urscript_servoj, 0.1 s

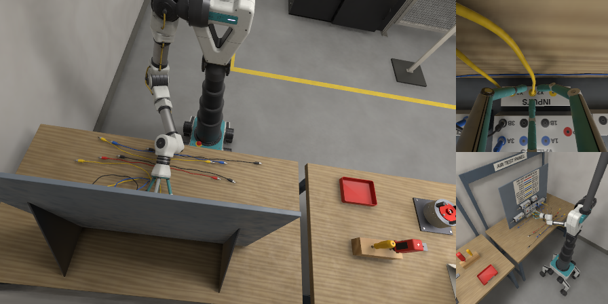R joints 3 13 -27 88 -41 -30 0, 678 -164 847, 93 0 -38, 19 86 47, 29, tips 0 -19 200, 17 10 199, -21 12 200. Torso joints 457. Base. Camera 911 23 1964, -45 7 -89, -10 99 13
servoj([0.0489, 0.2275, -0.4665, 1.5337, -0.7151, -0.5157, 0.0009])
rq_move(213)
set_thumb([0.000, -0.019, 0.200])
set_index([0.017, 0.010, 0.199])
set_middle([-0.021, 0.012, 0.200])
set_torso([0.457])
set_base([0.000, 0.000, 0.0000])

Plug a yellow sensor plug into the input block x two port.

servoj([0.0265, 0.2016, -0.4245, 1.5058, -0.8054, -0.4431, 0.0421])
rq_move(216)
set_thumb([0.000, -0.020, 0.200])
set_middle([-0.017, 0.010, 0.199])
set_base([0.000, 0.000, -0.0002])
